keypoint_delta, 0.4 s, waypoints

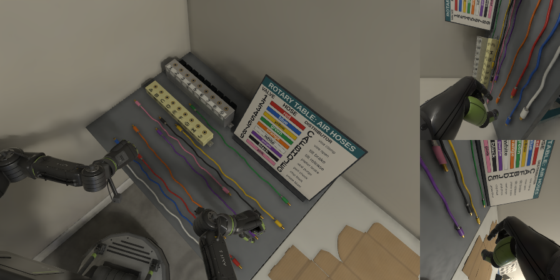R 166 934 79, 50 69 -51, 71 1 71, 13, tips 15 27 124, 15 66 125, 6 44 74, -10 40 66, -21 39 60. L -305 931 374, -32 79 53, -84 2 -54, 12, tips 15 -27 124, 15 -66 125, 6 -44 74, -10 -40 66, -21 -39 59. Base. Camera 1034, 1 91 42, 100 -1 0

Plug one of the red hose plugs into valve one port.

R435546430500498496506497502t500500500i500500500m500500500r500500499l501500500 L547569512462476494463477509t500500500i500500500m500500500r500500500l500500500 B500500500
